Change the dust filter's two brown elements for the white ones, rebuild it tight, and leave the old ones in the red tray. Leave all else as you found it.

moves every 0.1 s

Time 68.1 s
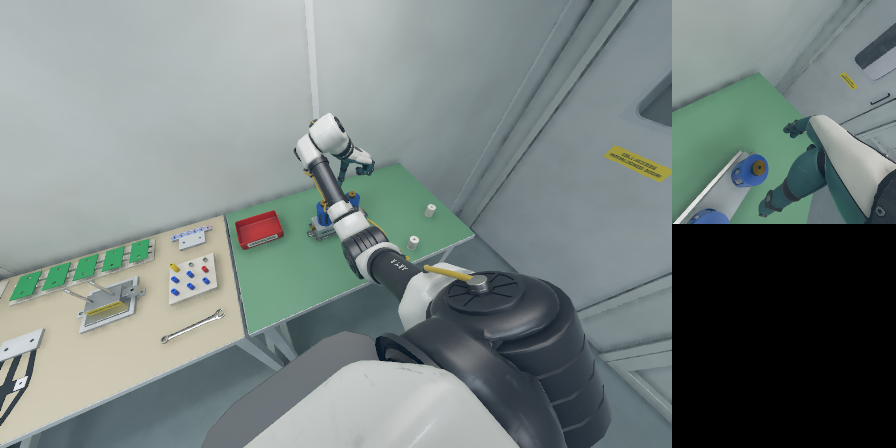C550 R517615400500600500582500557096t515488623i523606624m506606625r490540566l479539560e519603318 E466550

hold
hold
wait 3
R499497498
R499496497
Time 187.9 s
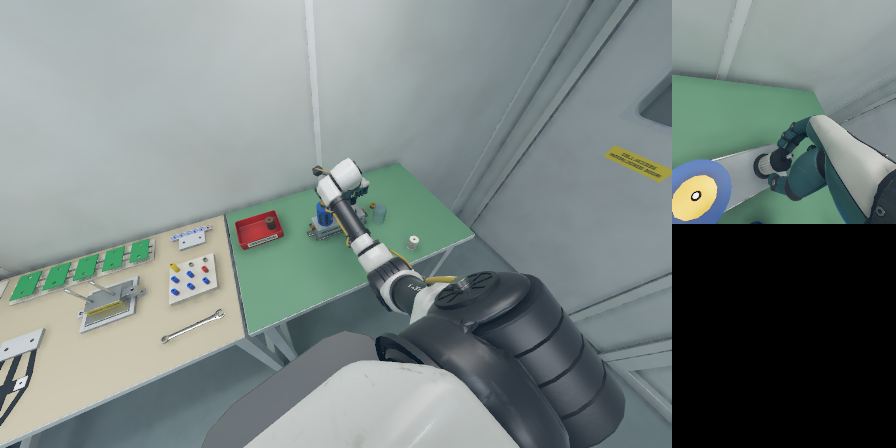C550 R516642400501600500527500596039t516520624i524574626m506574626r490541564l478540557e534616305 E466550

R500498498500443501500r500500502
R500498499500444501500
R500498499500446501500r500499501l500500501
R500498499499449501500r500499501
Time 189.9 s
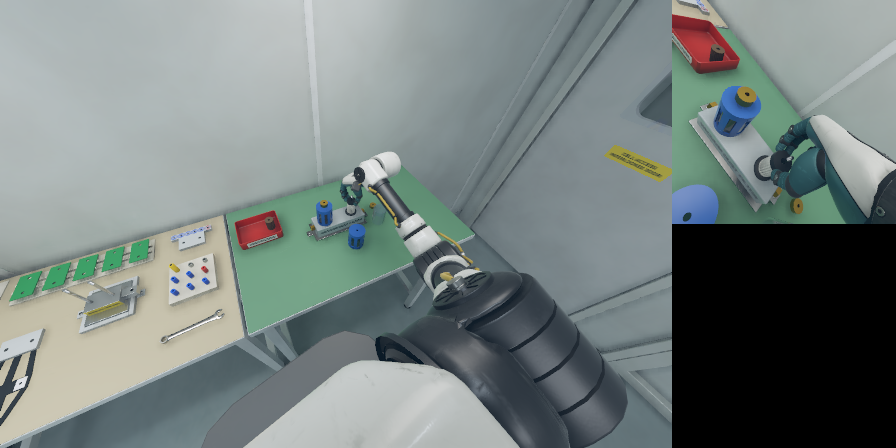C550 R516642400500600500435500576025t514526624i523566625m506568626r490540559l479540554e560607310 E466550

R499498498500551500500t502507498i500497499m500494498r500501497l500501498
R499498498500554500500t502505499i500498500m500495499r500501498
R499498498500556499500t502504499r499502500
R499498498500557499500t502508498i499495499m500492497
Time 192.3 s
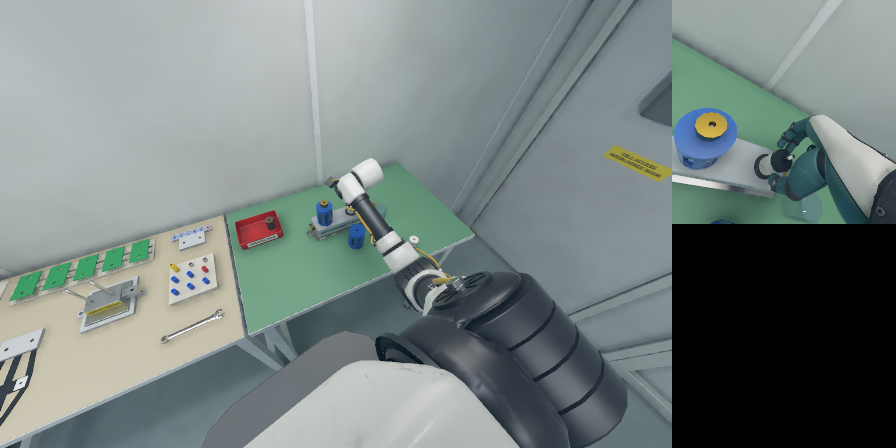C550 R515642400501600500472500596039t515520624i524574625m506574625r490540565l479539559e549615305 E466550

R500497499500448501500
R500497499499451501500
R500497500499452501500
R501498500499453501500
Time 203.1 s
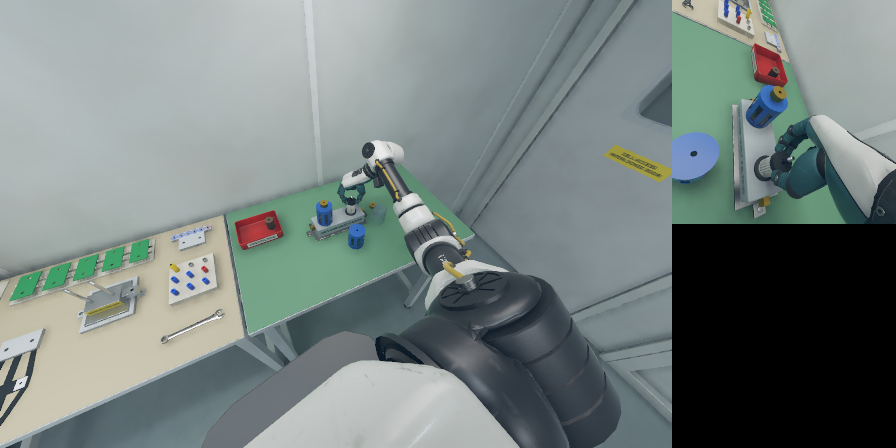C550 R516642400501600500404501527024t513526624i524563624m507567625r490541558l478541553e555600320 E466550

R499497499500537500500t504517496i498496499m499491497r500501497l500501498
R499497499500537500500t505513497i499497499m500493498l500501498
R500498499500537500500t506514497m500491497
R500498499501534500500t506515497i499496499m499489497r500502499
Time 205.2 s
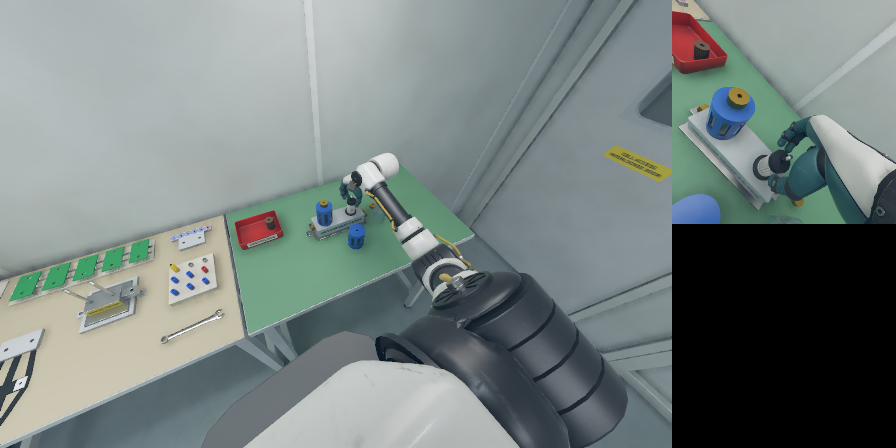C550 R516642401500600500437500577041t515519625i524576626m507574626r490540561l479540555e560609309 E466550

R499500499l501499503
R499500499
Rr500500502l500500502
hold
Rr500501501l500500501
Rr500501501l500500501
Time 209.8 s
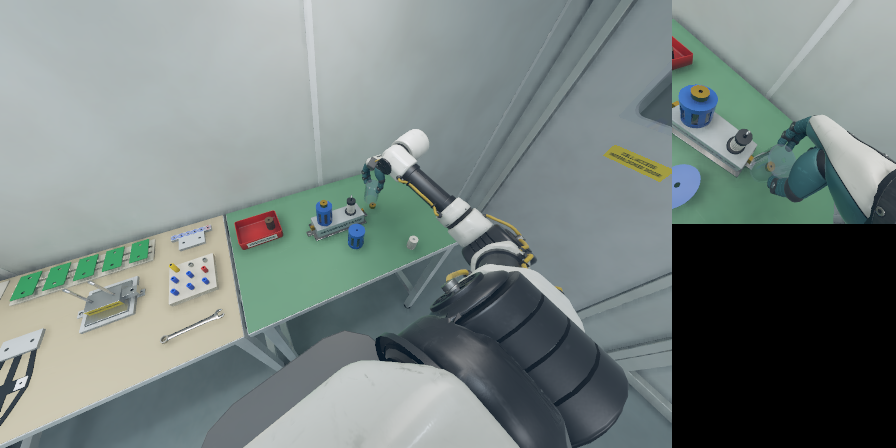C550 R531621400500600500452500587045t515516624i524576626m507577625r491541557l479540552e582593310 E466550

R458466501
R460481501
R469502500r500501499l500501499
R480522499
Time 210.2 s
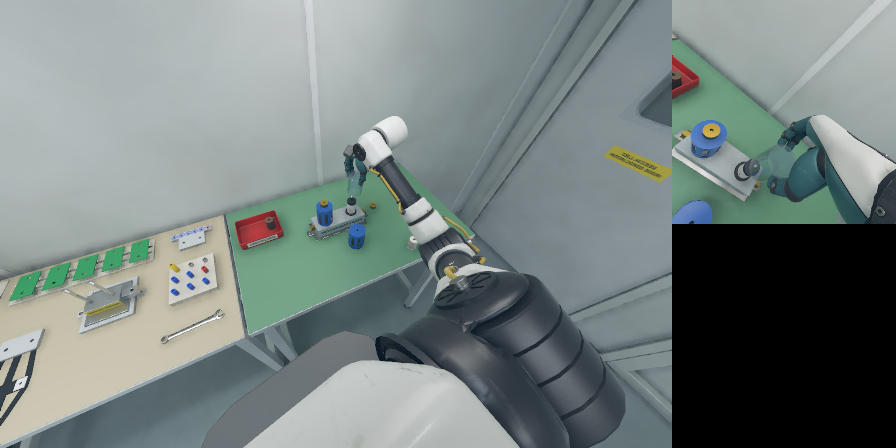C550 R517617401500600500451500587045t515516624i524576626m507577625r490542556l478542551e563601315 E466550

R491535499
R497538499
R500532498
R500525498
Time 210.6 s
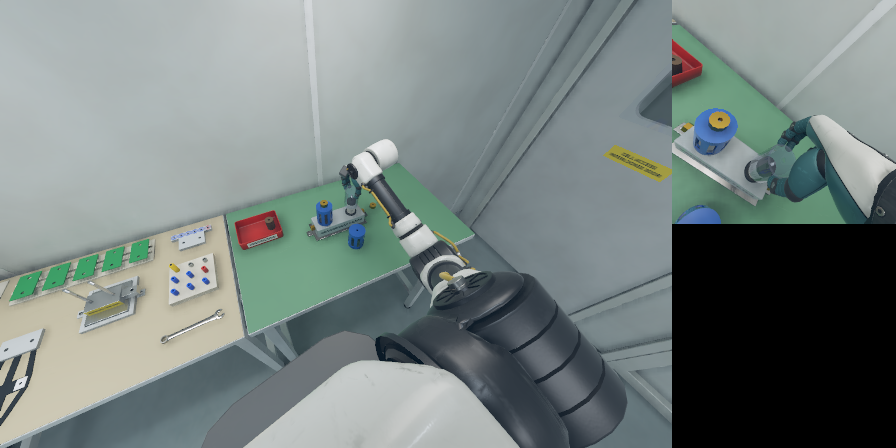C550 R516632401500600500451500587045t515516624i524576626m507577625r490542556l478542551e558608311 E466550

R499514499
R499505499
hold
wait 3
R500498498
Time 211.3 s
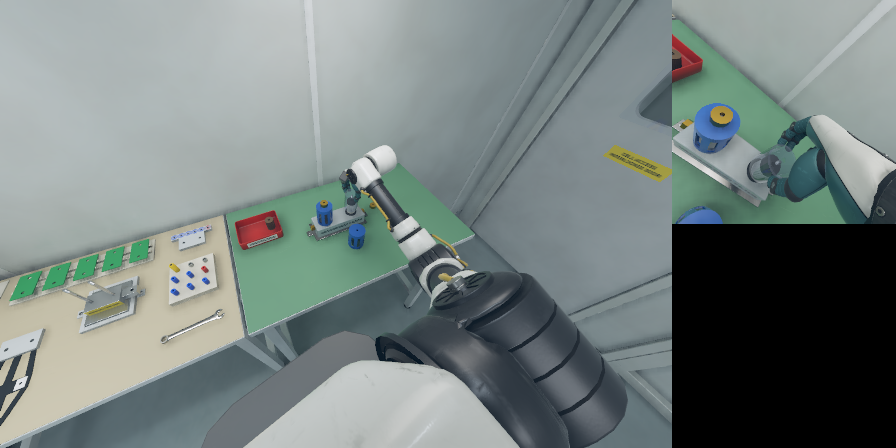C550 R516635401500600500451500587045t515516624i524576626m507577625r490542556l478542551e558609310 E466550

hold
hold
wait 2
R499499498500500499500
R499500498
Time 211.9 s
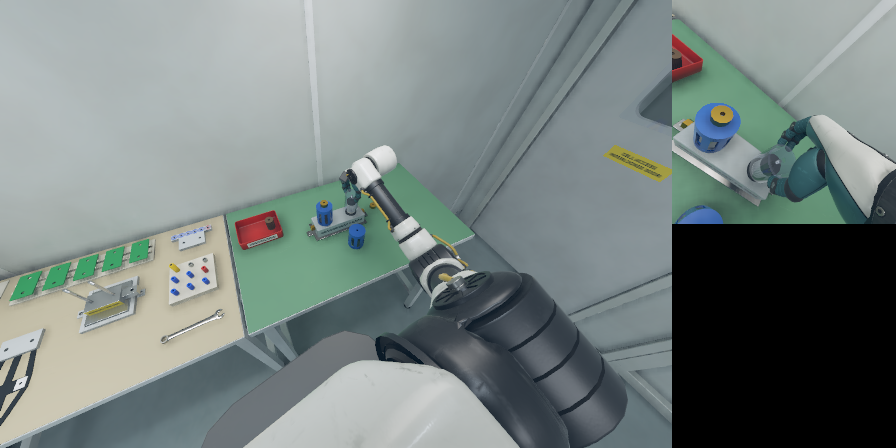C550 R516635401501600500452500587045t515516624i524576626m507577625r490542556l478542551e558609309 E466550

R499502499
R500503499
R500503499
R500503498
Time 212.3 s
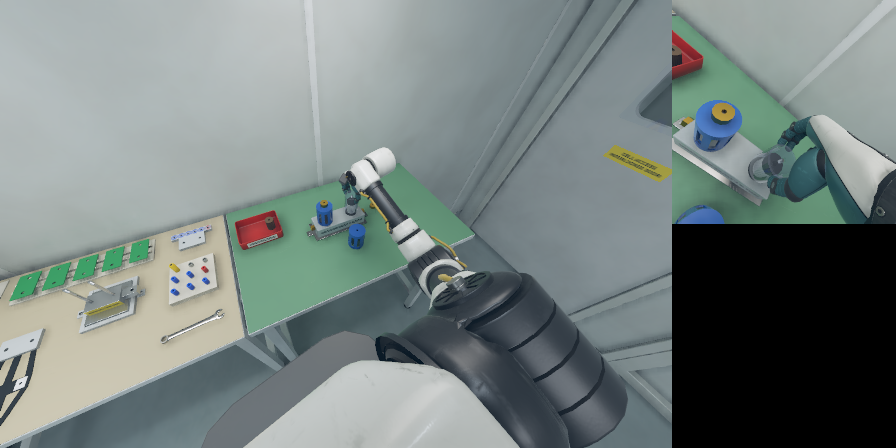C550 R516636401501600500451501587045t515516624i524576626m507577625r490542556l478542551e557610309 E466550

R499503498
R499504499
R500504499
R500503499
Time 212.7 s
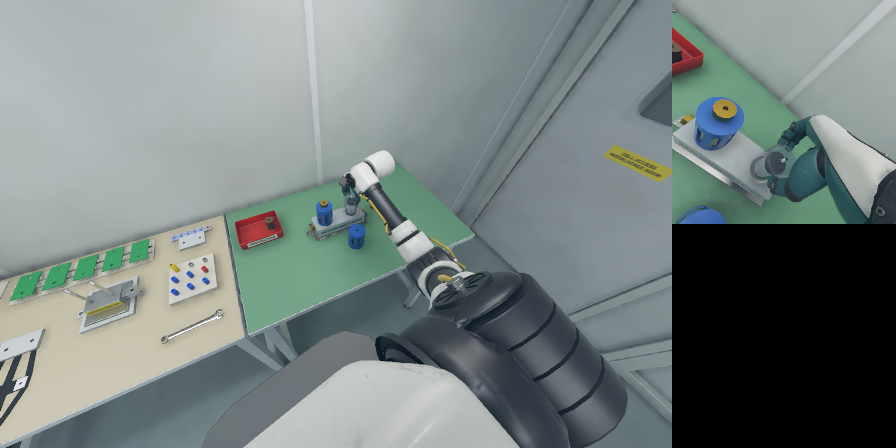C550 R516639401501600500452501587045t515516624i524576626m507577625r490542556l478542551e557610308 E466550

R500503498
R499503498
R499503499
R499502499
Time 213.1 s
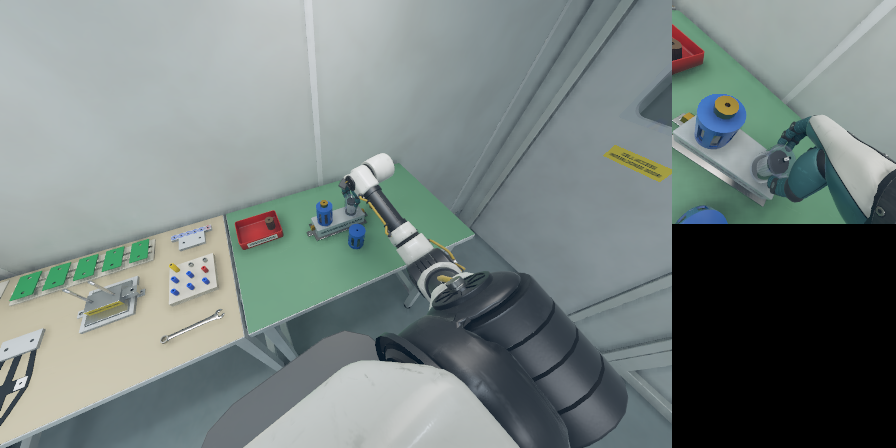C550 R516641401501600500451501587045t515516624i524576626m507577625r490542556l478542551e557611308 E466550

hold
hold
R500498499
hold
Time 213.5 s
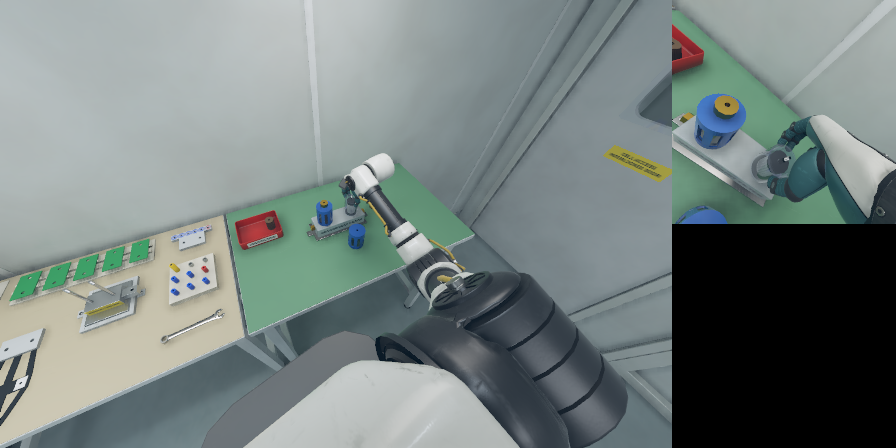C550 R516641401501600500452501587045t515516624i524576626m507577625r490542556l478542551e557611308 E466550

hold
R499499499
Rt500516497m499492498r500501500
R499500499t500507499i500496499m500496499
R499501499t500499500i500501500m500501500r500499500
R499501499500499499500t500498500i500503500m501503500r500499500
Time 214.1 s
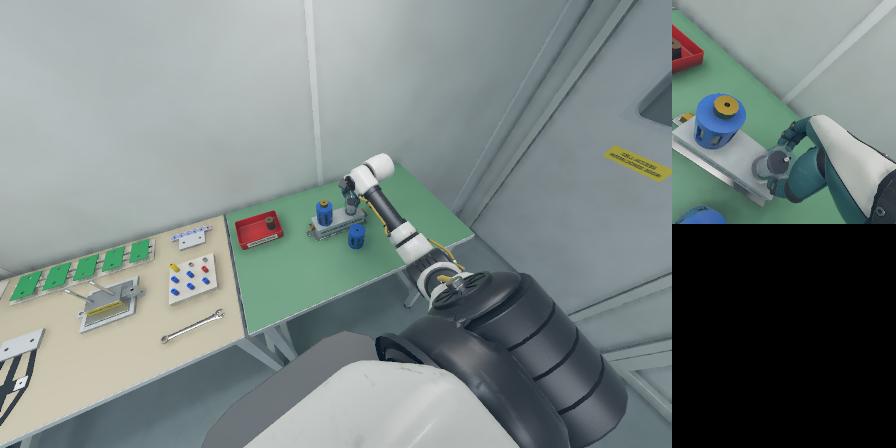C550 R516641401501600500451500587048t515514624i524577625m506577625r490542556l478542551e557611308 E466550

Rt500496500i500505500m500505500
Rt500495500i500507500m500506500r500499502l500499501
Ri500505500r500499506l501498505
Rt500498500i500502500m500502500r500499505l500499504
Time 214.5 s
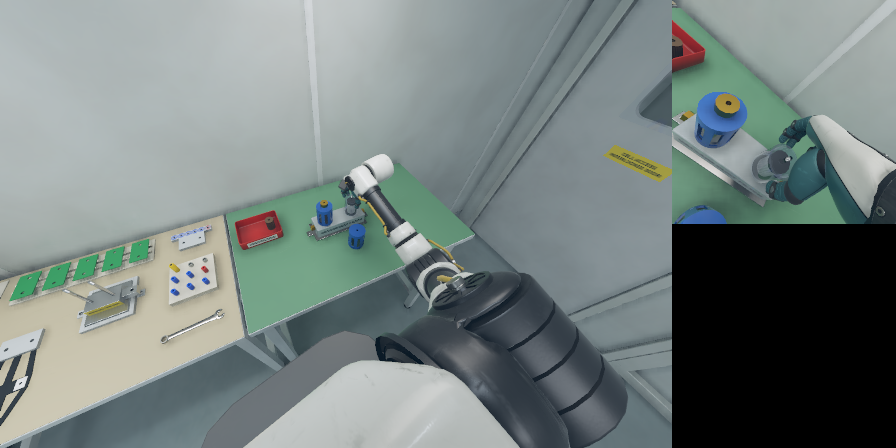C550 R516641401502600500451501587059t515510624i524584625m506584625r490541560l478540554e556611308 E466550

R500494498t500495500i500505500m500506500l501498504
R500482498501500501500t500495500i500505500r500500502l501498503
R500470498m500504500r500500502l501499504
R500461495r500500502
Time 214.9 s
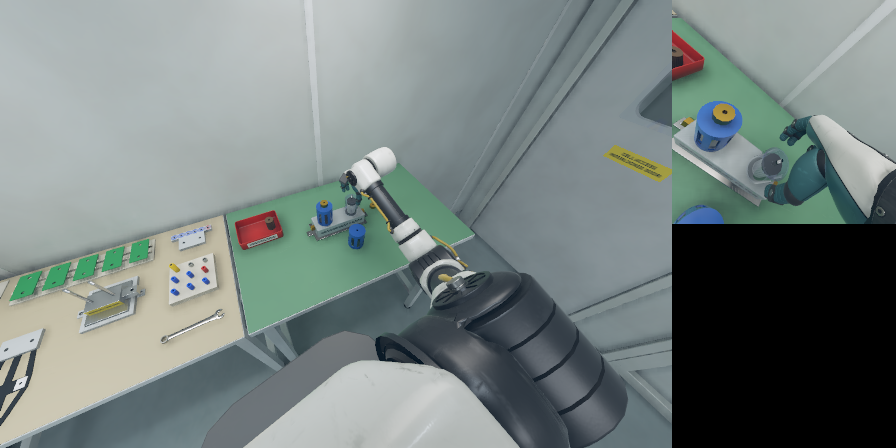C550 R516633401501600501451500587068t515505624i524588626m506589625r490540563l479539558e558609309 E466550

R501461489r500500502
R502473479r500500502
R504491468r500500502
R506511458
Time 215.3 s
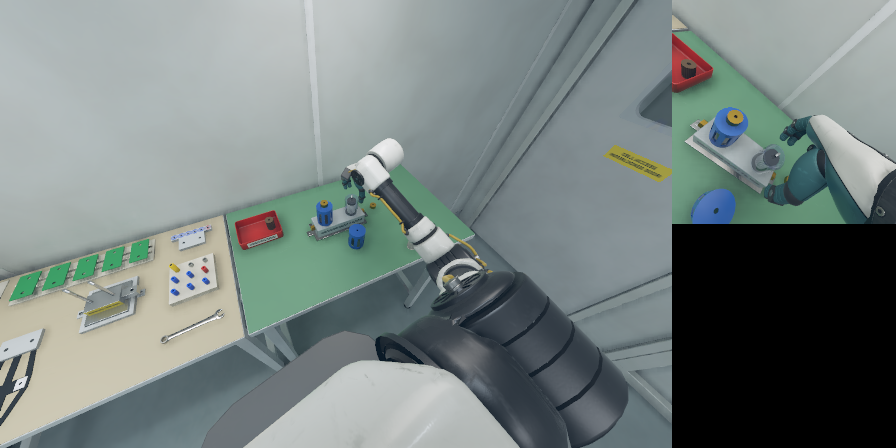C550 R517626391501600501451500587069t515505624i524588625m506589625r490540565l479539559e567607308 E466550

R506525454499500501500
R505533455
R504532463
R502527474
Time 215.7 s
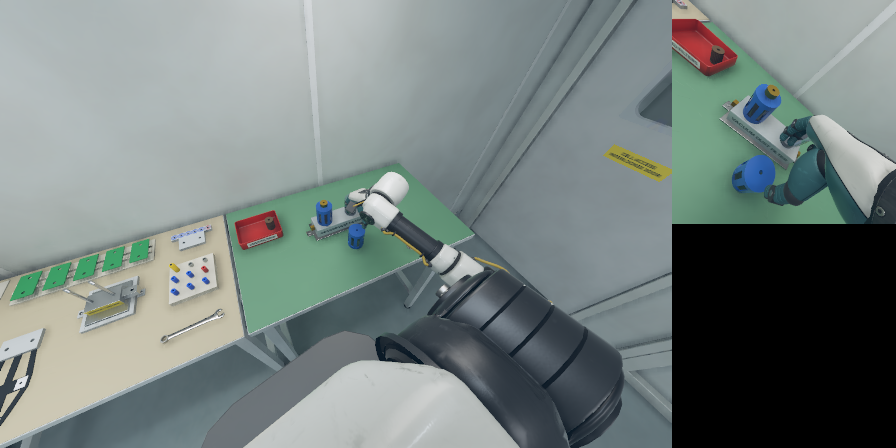C550 R520639374500600501451500587069t515505624i524588625m506589625r490540566l479539559e581607294 E466550

R500519486
R499509494
hold
hold
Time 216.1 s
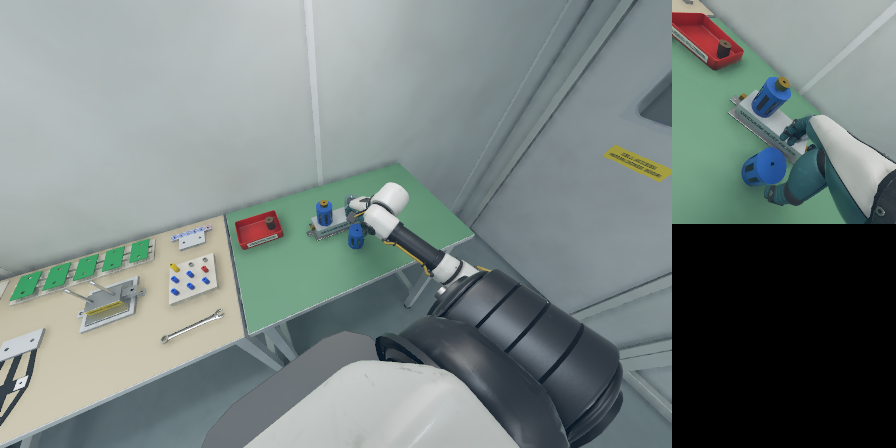C550 R520643372500600500451500587069t515505624i524588625m506589625r490540566l479539559e582609290 E466550

hold
R499499500
R499499501
hold
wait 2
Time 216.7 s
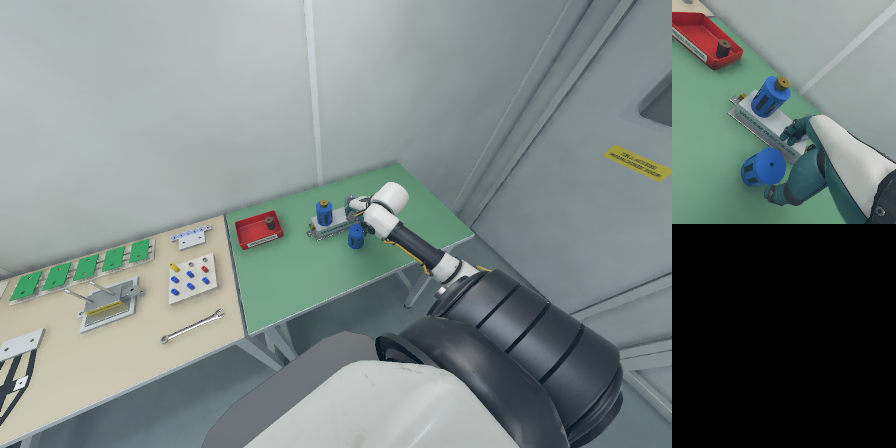C550 R520643372500600500451500587069t515505624i524588625m506589625r490540566l479539559e582609290 E466550

R498511499
R498522499t500506500i500494500m500494500
R498524499t500512500i500488500m500488500
R499517500500500500500t500512500i500488500m500488500
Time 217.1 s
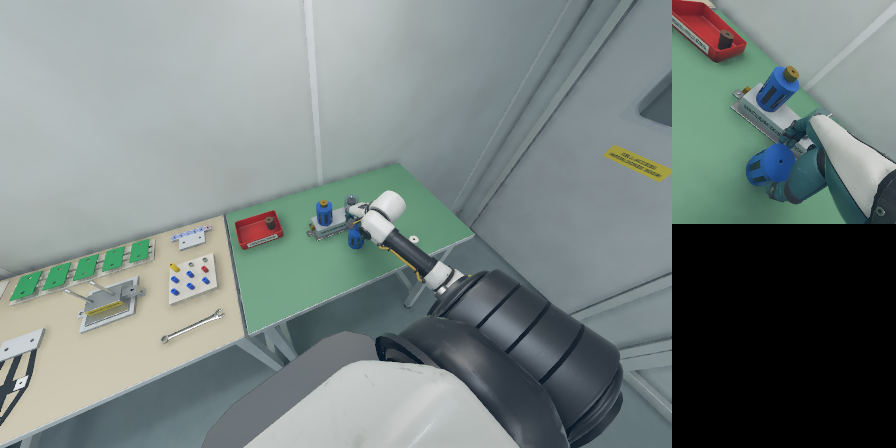C550 R520651372500600500451500587054t515511624i524580626m506581626r490540566l479539559e578613287 E466550

R499509500t500502500i499500500m500499500
Rt501510499i499500500m500499499r500500498l500500499
Rt502518498i499496499m500495498r500500497l500500497
R499500500t502520497i499492499m500492498l501500497
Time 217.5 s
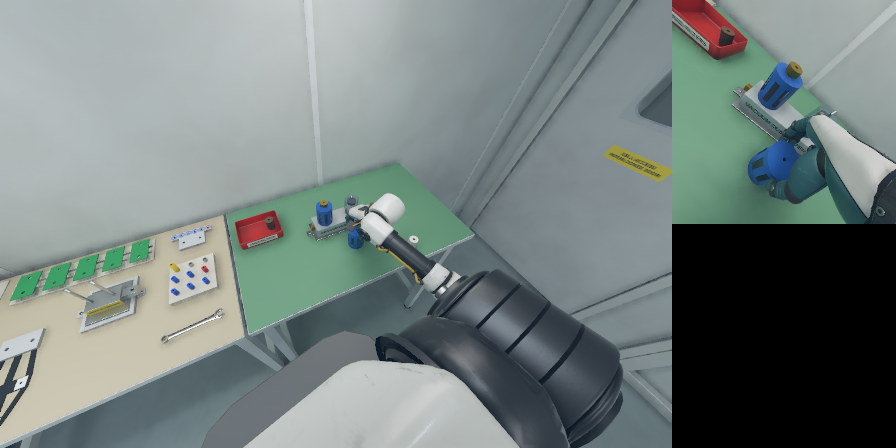C550 R520652372500600500451500587053t515513624i524581625m506581625r490540564l479539557e577614286 E466550

Rt501521497i499489499m500488498r500500497
R499492500i499489499r500500497l501501498
R499480501l500500498
R498465504r500500497l500500498
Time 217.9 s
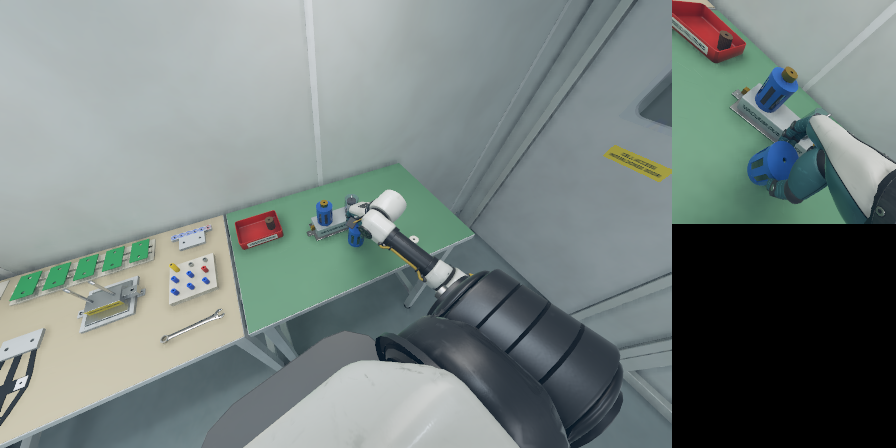C550 R520648373500600500451500587052t515513624i524580625m506580625r490540561l479539555e579612287 E466550

R497452510l500500498
R496445516r500501497l500501498
R496444522
R495445527
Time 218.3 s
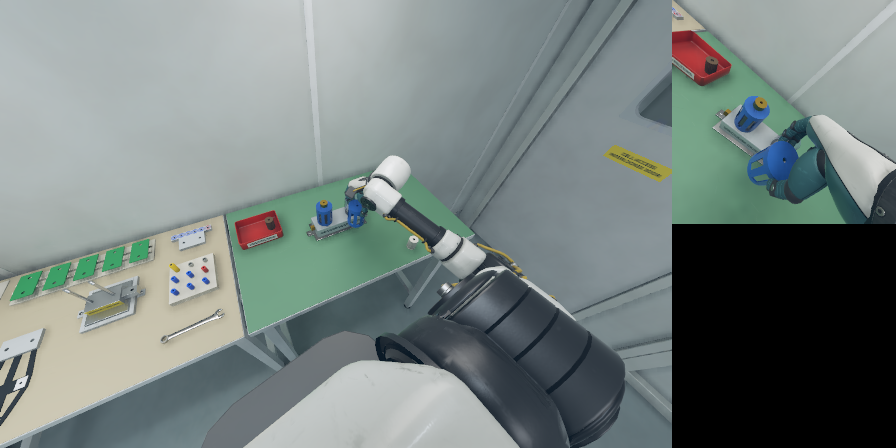C550 R519626380500600500451500587052t515513624i524580625m506580625r491541558l479540553e582603300 E466550

R494449532r499501499l500501499
R493456536
R493471538
R494489534r500501499l500501499
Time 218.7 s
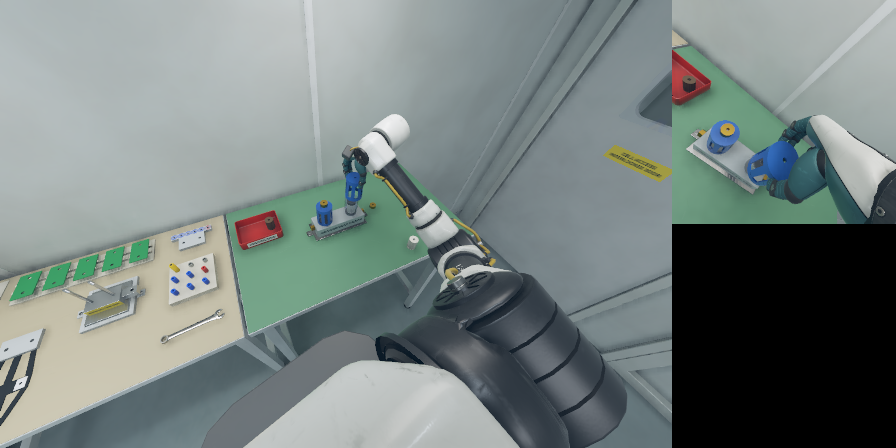C550 R516611395500600500451500587052t515513624i524580625m506580625r490542557l478541552e568601314 E466550

R495508524
R497519513501501500500
R499520504
R501514499
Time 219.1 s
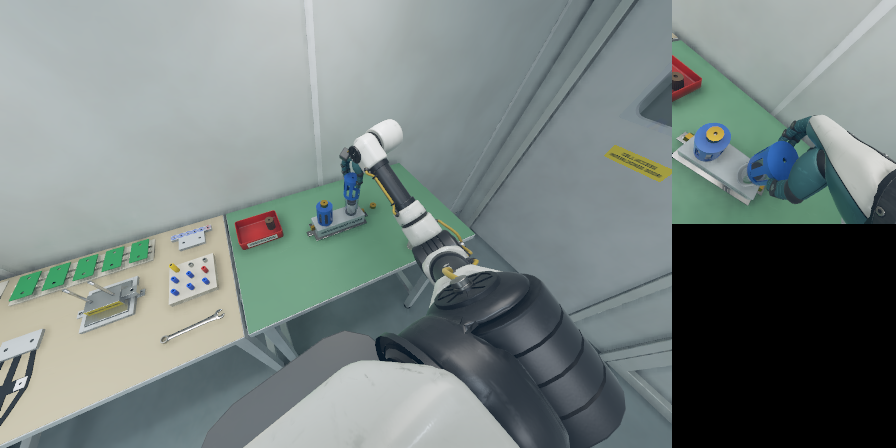C550 R516618401500600500451500587052t515513624i524580625m506580625r490542556l478542551e560603315 E466550

hold
hold
R499498499
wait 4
R500498497
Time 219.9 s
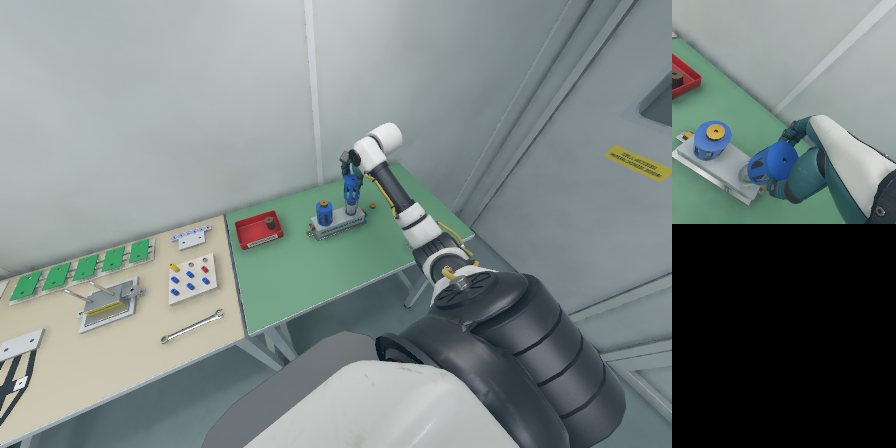C550 R516619401500600500451500587052t515513624i524580625m506580625r490542556l478542551e560604314 E466550

hold
hold
R499497499t500521497
hold
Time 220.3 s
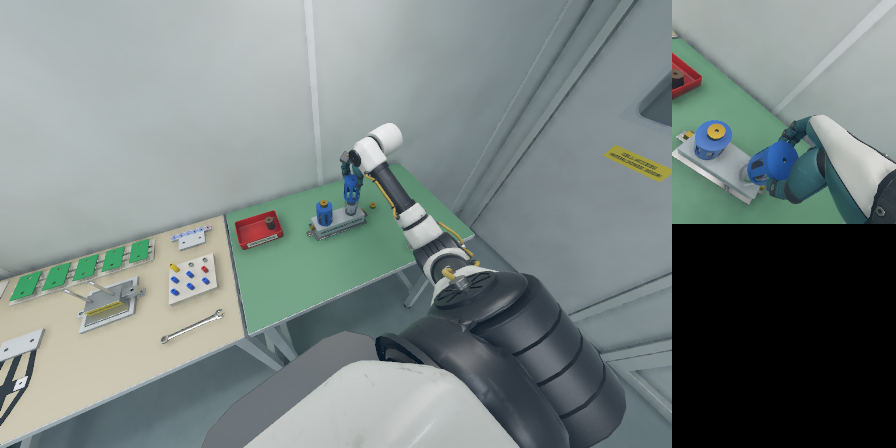C550 R516619400500600500451500587052t515513624i524580625m506580625r490542556l478542551e560604314 E466550

hold
R499499499500500499500
R499500499
R499503499501500499500
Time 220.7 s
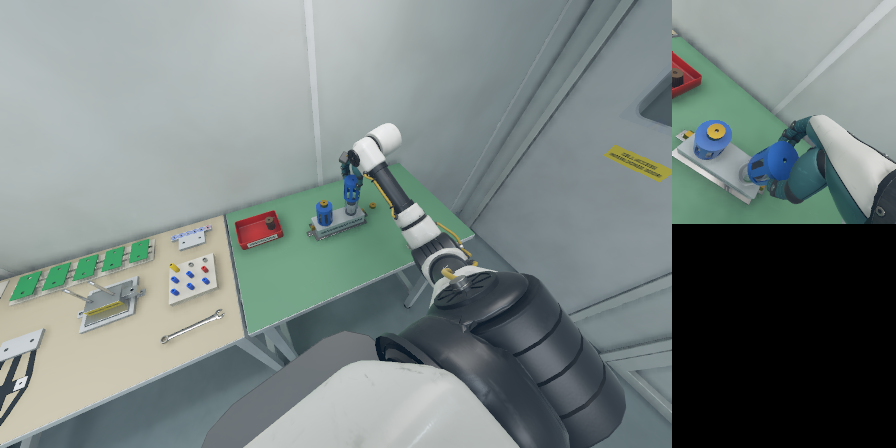C550 R516620401501600500451500587052t514513624i524580625m506580625r490542556l478542551e559604314 E466550

R500506498
R500511498
R500515499
R500521499
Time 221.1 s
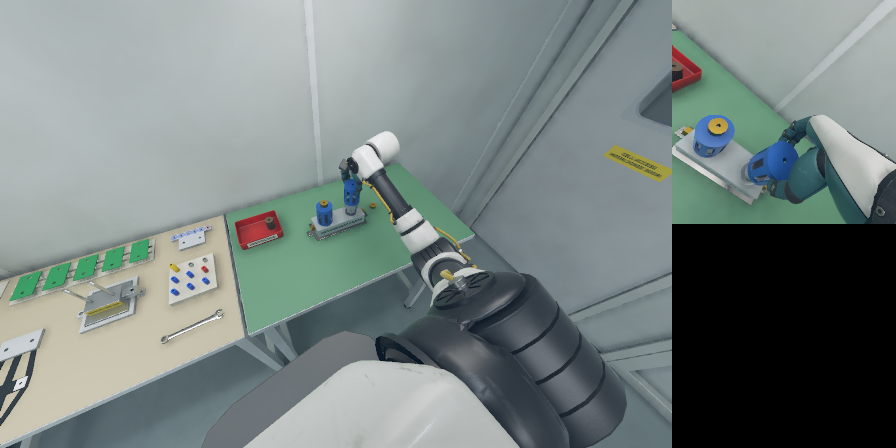C550 R516626401501600501451500587052t514513624i524580625m506580625r490542556l478542551e559606312 E466550

R499525499
R499522498
R499515498
R500507499
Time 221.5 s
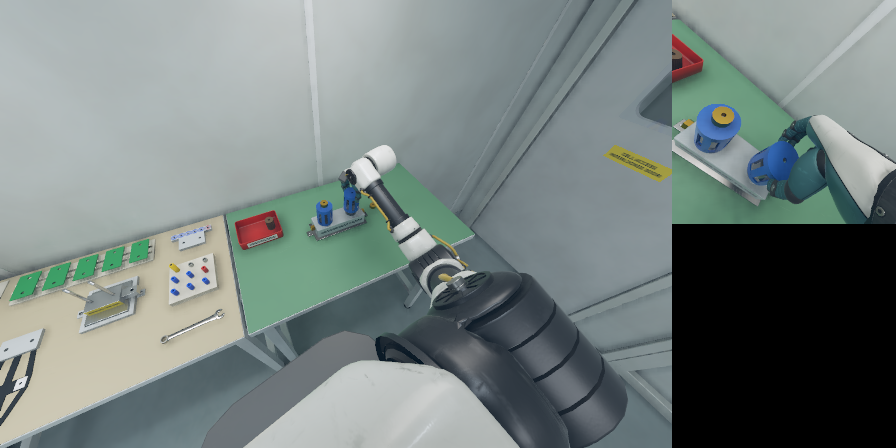C550 R516634401501600501451500587052t514513624i524580625m506580625r490542556l478542551e558609309 E466550

hold
hold
R499498498
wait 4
R500499499
R500501499
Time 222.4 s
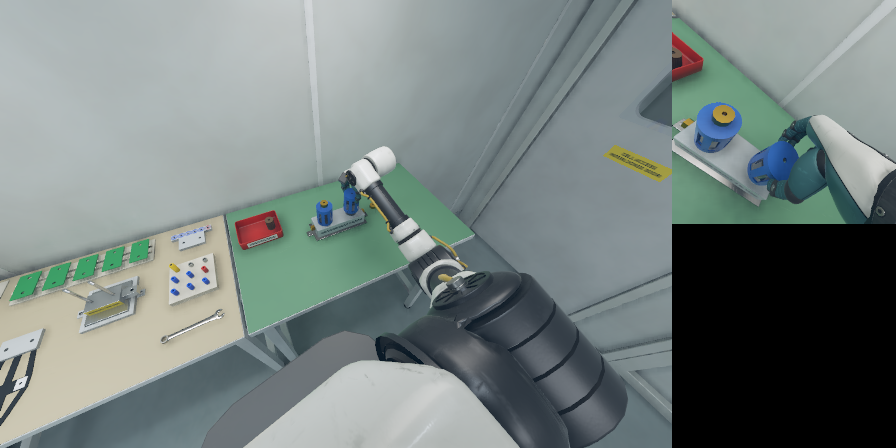C550 R516635401501600501451500587052t514513624i524580625m506580625r490542556l478542551e558609309 E466550

R499503499
R499504498
R499503498
R500503499
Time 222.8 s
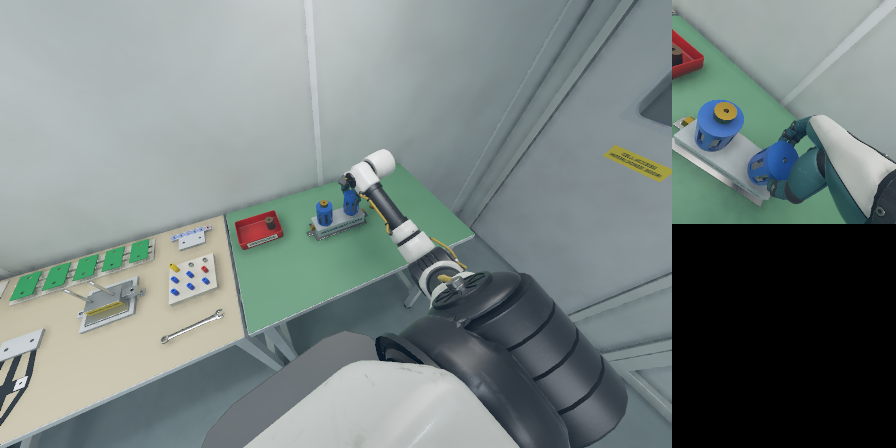C550 R516637400501600501451500587052t514513624i524580625m506580625r490542556l478542551e558610308 E466550

R500503499
R500503499
R500503499
R499503499
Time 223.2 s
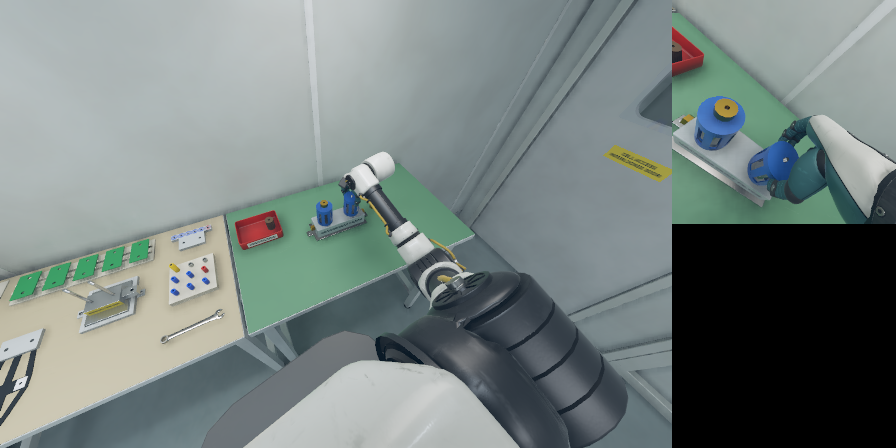C550 R516639401501600501451500587052t514513624i524580625m506580625r490542556l478542551e557611308 E466550

R499503498
hold
hold
R500498499t503521497m499489498
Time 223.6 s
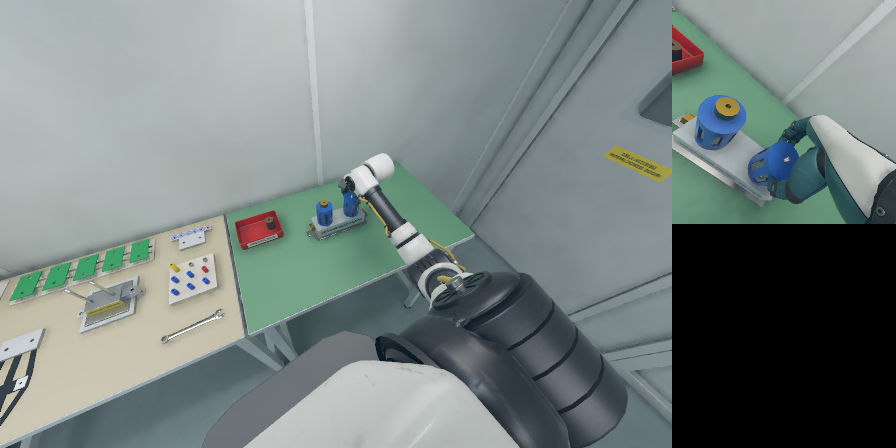C550 R516640401501600501451499587052t514513624i524580625m506581625r490542556l478542551e557611308 E466550

hold
hold
hold
R499500499t501518497i500492499m500491498
R499501499500499500500t500508500i500496500m500496500
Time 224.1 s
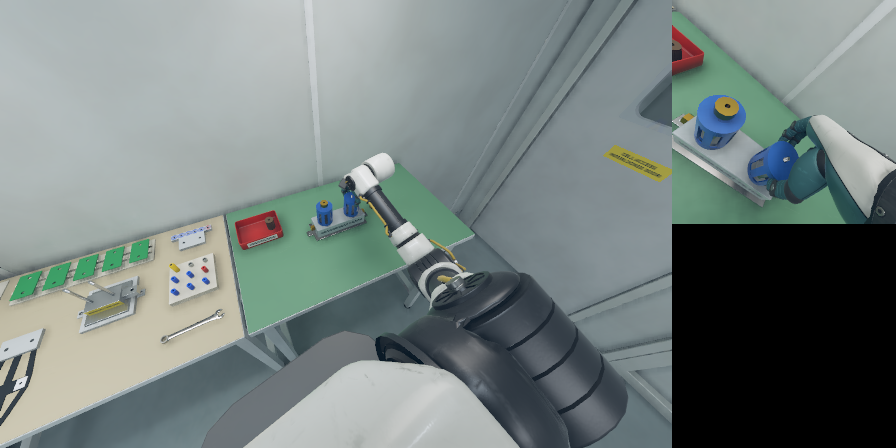C550 R516640401501600501451500587052t515513624i524580625m505580625r490542556l478542551e557611308 E466550

Rt500499500i500501500m500501500
Rt500497500i500503500m500503500
Rt500496500i500505500m500505500
Rt500494500i500506500m500506500r500500503l501498502
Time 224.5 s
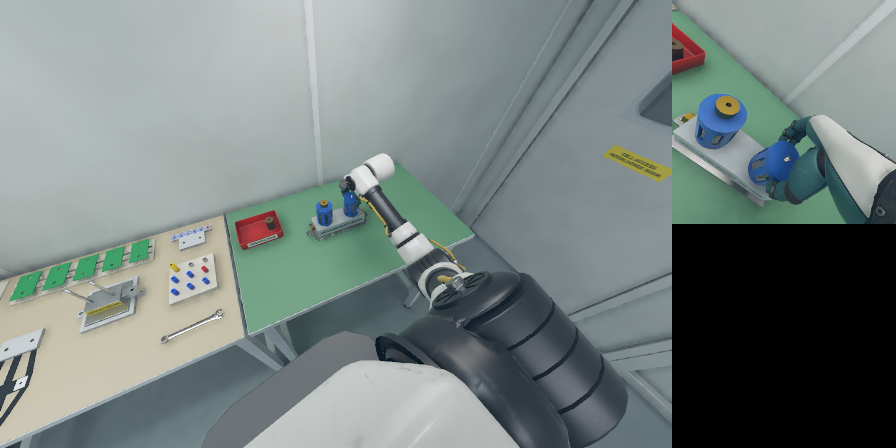C550 R516641401501600501451500587058t515510624i524583625m505583625r490542556l478542551e557611308 E466550

R499498498t500496500m501504500r500499504l500499502
Rt500498500r500497504l501498506
R499488498m501500500r500499505l500499504
R500475499500501500500t500503500i500498500m500498500r500499506l501499506
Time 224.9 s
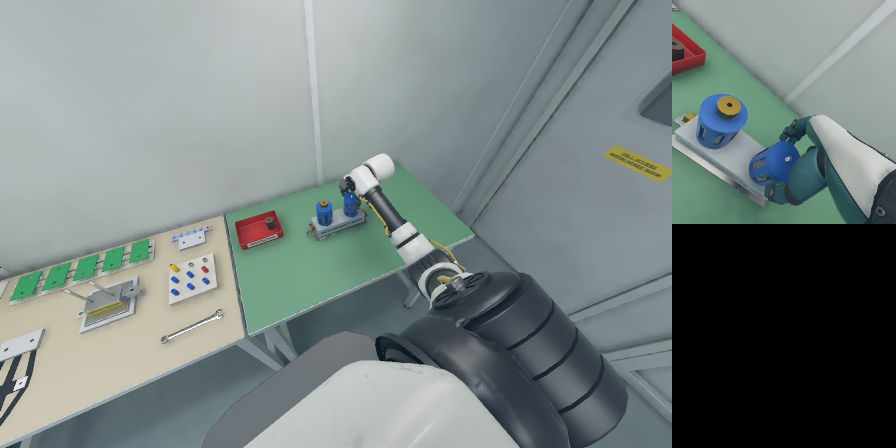C550 R516639400501600501451500587066t515506624i524587625m506587625r490540561l479540556e557611308 E466550

R503470502t500512500i500488500m500488500
R508475505500501500500t500512500m500488500
R518490512500502500500t500511500i500490500m500489500
R528508519t501508499i499496499m500496499l500500499
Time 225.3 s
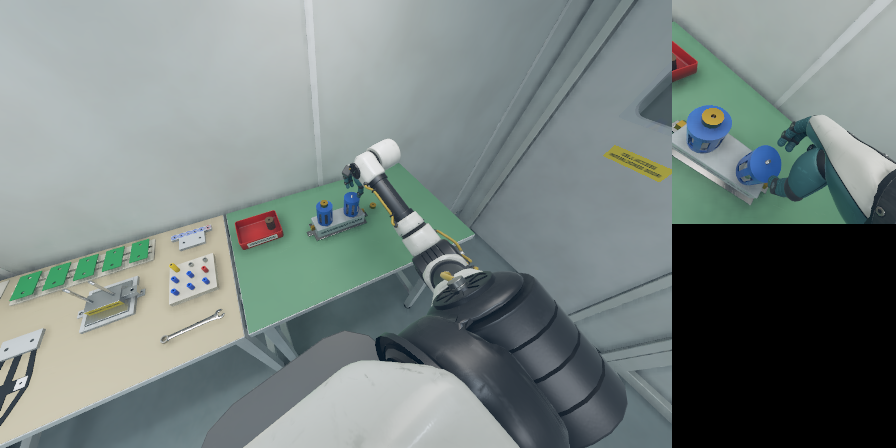C550 R519631403501600501452500588042t515518625i524575626m506575626r490540566l479539560e561606312 E466550

R536525524500503500500t500499500i500498500m500498500l500499500
R538535526500503501500t500507499i499495499m500495499l500500499
R535542524500503501500t502524493i499486497m500486496r500501498l500500498
R529543520500503500500t500501500i500501500m500501500r500500501l500501500
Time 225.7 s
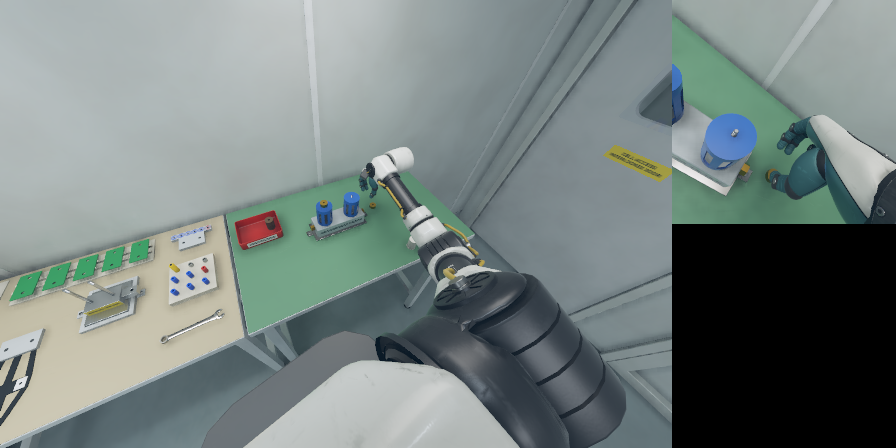C550 R534644414500600500456500590024t515528623i523568624m506568624r490540565l479539559e562603315 E466550

R520538513500503500500t500492501i501505501r500500501l500500501
R511528507501502500500t499486503m500508502
R504516502
hold
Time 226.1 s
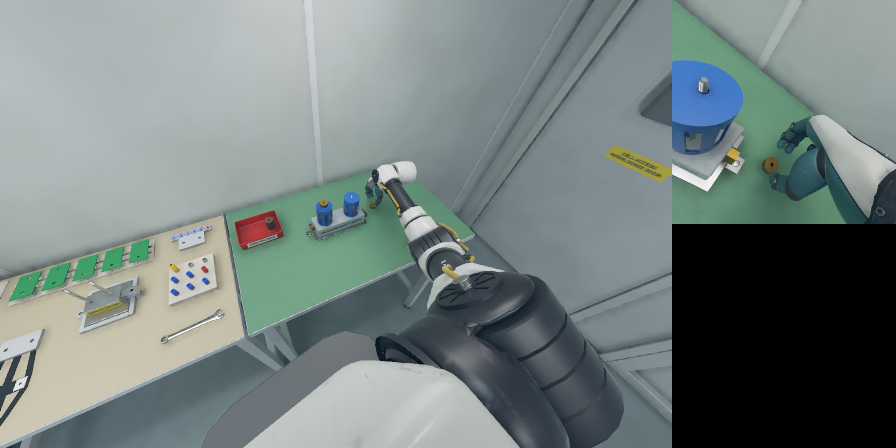C550 R540658418499600499458500591036t515522624i524572625m506573625r490540566l479539560e557602317 E466550

R500499498
hold
hold
R499508499
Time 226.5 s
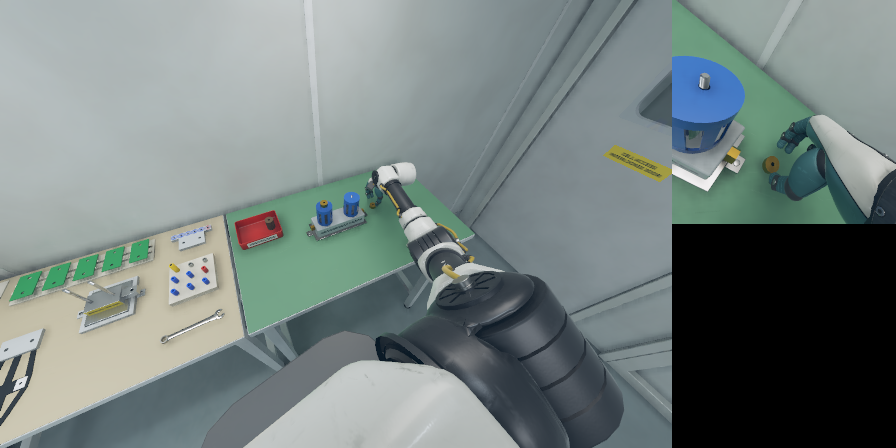C550 R540658418500600500458500591037t515521624i524573625m506573625r490540566l479539560e557602317 E466550

R499518499t500506500i500495500m500495500
R499519498t500505500i499498500m500498500
R499514498t502521495i499491498m500491497r500500498l500500498
R499506498t500504500i500496500m500496500r500500499l501500500
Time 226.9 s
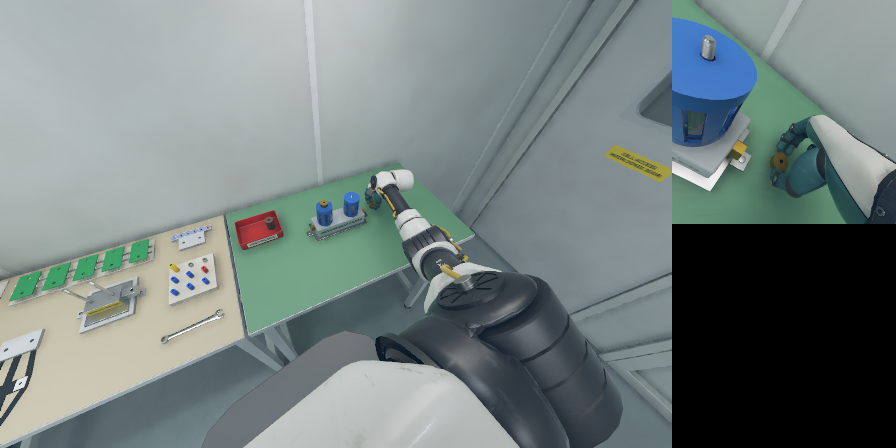C550 R540666418500600500458500591025t516529623i523568625m506568624r490540566l478539559e553602318 E466550

Rt499496501m500497501r500500501
R500499498t500505499i500499500m500498500r500500501
Rt502526490i498489496m499489495r500500498l500500498
Rt504535485i498485495m499485493
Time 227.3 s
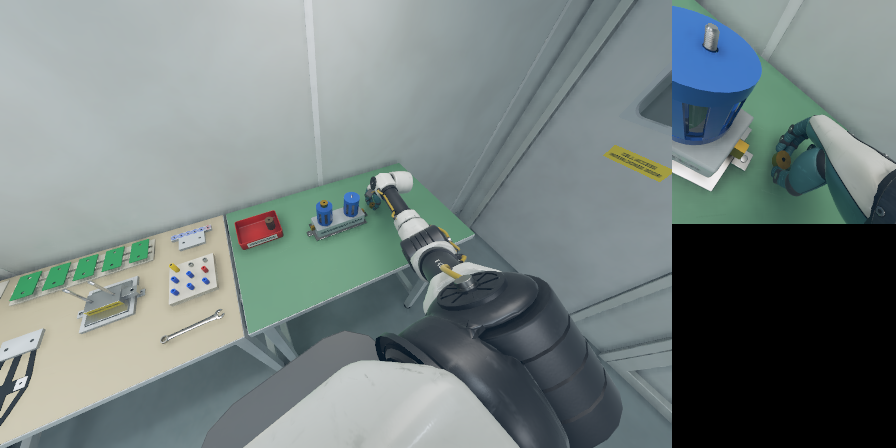C550 R540666418500600500458500591019t516531623i523565624m506566624r490540566l479539559e553603318 E466550

R500491499500498500500t502526489i498489496m500487494r500500497l501500497
R500480499500494500500t503529487i498486495m500485493r500500497l501500497
R499467498501486500500m500484493r500500497
R497458496500475500500t503533485i498482494m499481492r500500497l500500498
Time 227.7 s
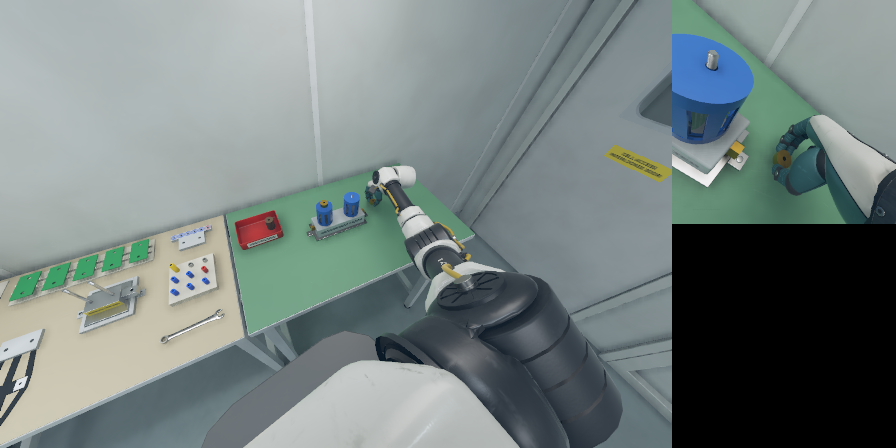C550 R540660418500600500450500586017t516533623i523565624m506566624r490540562l479539555e556601318 E466550

R494452494500468500500t504537481i498480492m499479490r500500497l500500498
R490448492500464500500t505541477i497478491m499477489l500500498
R484452487500463500500t505542476i497478491m499476489r500501497l500501498
R477454483500462501500t504541478i497479492m500477490
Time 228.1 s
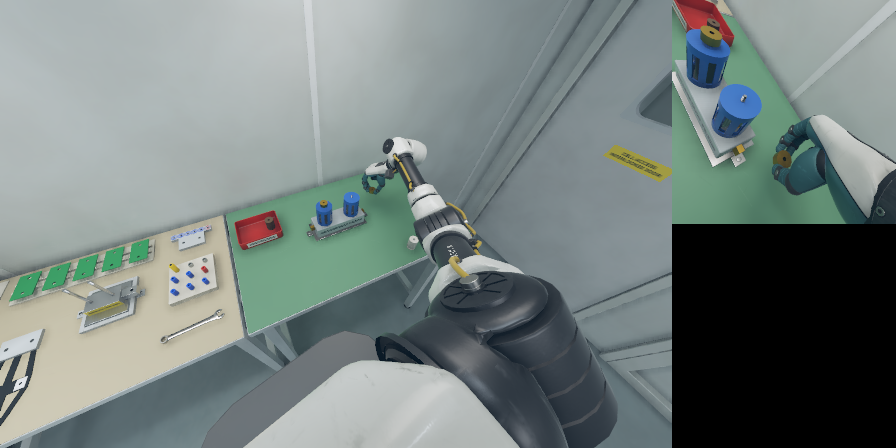C550 R536641415501600500415500553016t516533623i523563624m503565624r491540558l479539553e559592325 E466550

R472461478499463501500t504538479i497480492m502479490l500501499
R467468475499463500500t499529485i497486495m505479490r499501499l500501499
R465478474500465500500t497523489i498492497m500480491
R467488475500469500500t496517493i499496498m502483492r499501499l500501499
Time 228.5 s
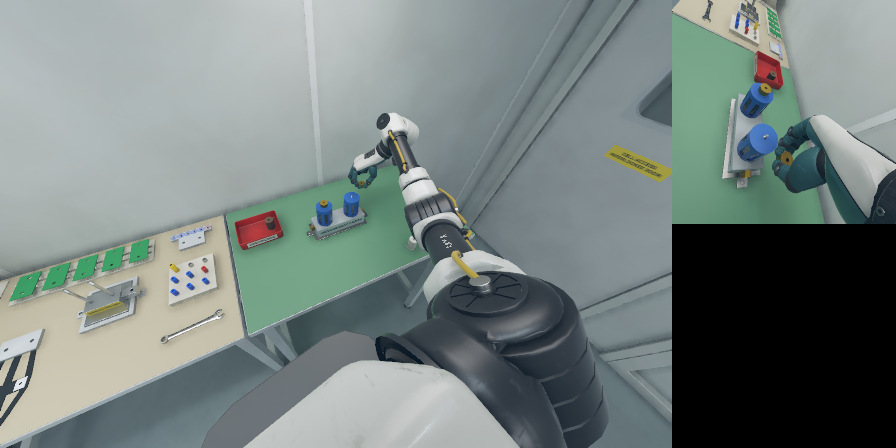C550 R524629407500600501400500504011t518538622i523558623m504569626r490541557l478541551e552587329 E466550

R475497480499477500500t496512495i499499499m502486493r500501499l500501499
R482502486499484501500t497509496i500501500m501487494r500502499
R491503491499491501500t498509497i500502501m501487495
R497500495500496500500t500518493i499498500m499479491
